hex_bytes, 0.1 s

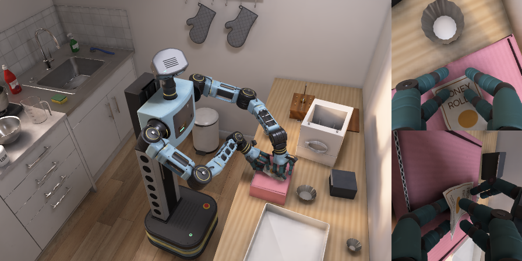R 281 1194 1078, 71 64 -28, 60 -77 -23, 11, tips 19 -17 130, 19 10 129, -19 12 130, -19 -14 129. L 362 1205 1034, 20 96 -21, -75 1 -66, 22, tips 18 19 132, 19 -19 131, -19 -18 131, -19 19 131. Base. Camera 1306, -4 65 76, 100 7 0

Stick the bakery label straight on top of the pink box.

8037F47EB7FF89977DE81800800800800800800800800800800800800800800800800800800CCA800800800800800800800800800800800800800800800
